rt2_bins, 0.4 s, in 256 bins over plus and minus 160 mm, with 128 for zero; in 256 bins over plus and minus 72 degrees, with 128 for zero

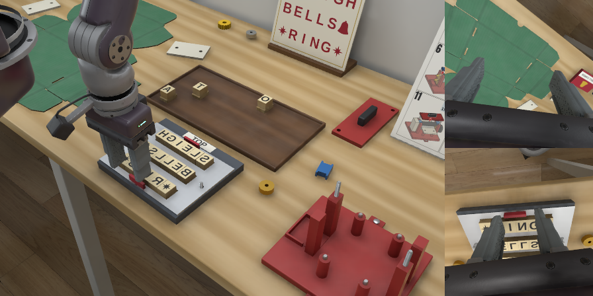R 219 -246 862, 3 -1 -100, 31 95 0, 44. L 459 198 1052, 0 0 -100, 0 100 0, 94. Base. Camera -277 -563 1396, 71 23 -66, 30 -95 -1

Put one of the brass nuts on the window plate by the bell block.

0 167 154 141 130 131 193 162 128 128 128 128 128 128 0 128 128 128
